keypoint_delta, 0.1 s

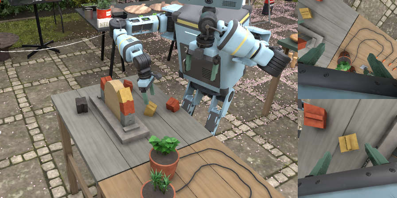R 32 831 1282, 21 97 -7, -33 1 -94, 86. L 231 553 1054, 0 100 0, 75 0 -66, 110. Base. Camera 1771, 2 55 84, 100 -3 0

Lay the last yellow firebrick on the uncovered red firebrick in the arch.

R503510496500500501501500501 L500500500
